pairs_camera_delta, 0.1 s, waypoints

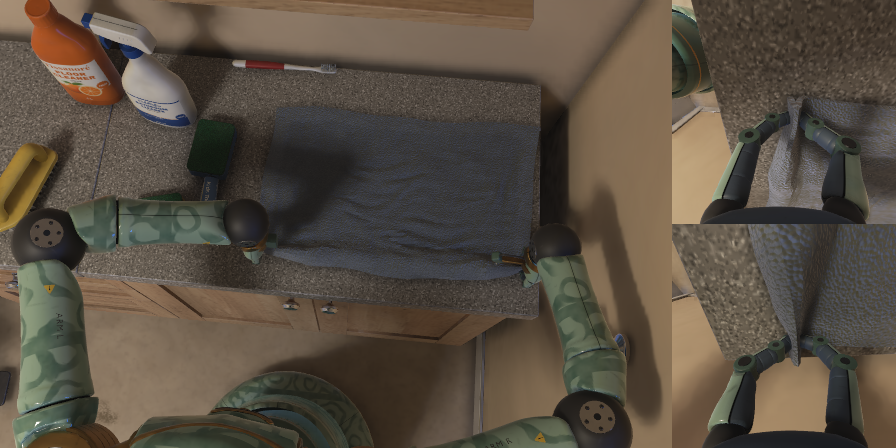R 302 81 1066, 1 28 96, 8 -96 28, 0, tips 0 4 94, 0 14 95. L -125 47 1079, 0 29 96, 8 -96 28, 0, tips 0 15 94, 0 4 95. Camera 1062, -1 -29 -96

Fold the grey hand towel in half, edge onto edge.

R: position x=-18 y=-4 z=-45 rotation rx=-0.1 ry=-0.1 rz=-0.4 thumb thumb_x=+0 thumb_y=+24 thumb_z=-26 index index_x=+0 index_y=-38 index_z=-35 | L: position x=-28 y=-4 z=-45 rotation rx=+0.0 ry=+0.3 rz=+0.0 thumb thumb_x=+0 thumb_y=-30 thumb_z=-22 index index_x=+0 index_y=+32 index_z=-47
